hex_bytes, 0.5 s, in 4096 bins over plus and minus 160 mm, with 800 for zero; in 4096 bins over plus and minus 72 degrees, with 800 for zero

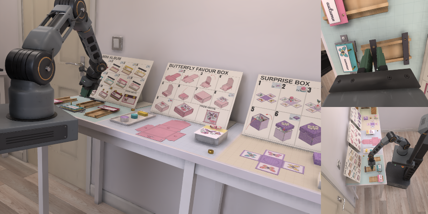R -382 290 1364, -38 90 21, 47 -1 88, 15. Camera 356, 2 23 97, 100 -9 0

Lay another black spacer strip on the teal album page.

7C245A83A7E680583FFFF
